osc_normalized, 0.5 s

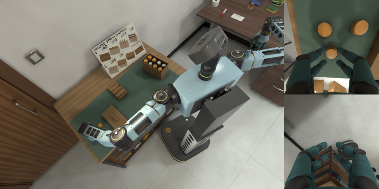R 189 -646 170, 0 0 -100, -95 32 0, 20, tips 19 -18 131, 19 18 131, -19 18 131, -19 -18 131. L 195 688 45, -1 -1 -100, 38 -92 1, 25, tips 19 21 131, 19 -21 131, -19 -21 131, -19 21 131. Base. Camera -236 411 1148, 46 -12 -88, -46 -88 -12

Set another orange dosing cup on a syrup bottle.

[0.000, 0.000, 0.000, 0.000, 0.000, 0.000, 0.64, 0.000, 0.000, 0.000, 0.000, 0.000, 0.000, 0.000, 0.000, 0.000, 0.000, 0.000, 0.000, -0.001, -0.004, -0.071, 0.000, 0.000, 0.000, 0.80, 0.000, -0.048, 0.002, 0.000, 0.046, 0.000, 0.000, 0.049, 0.000, 0.000, -0.048, 0.000, 0.000, 0.000, 0.000]
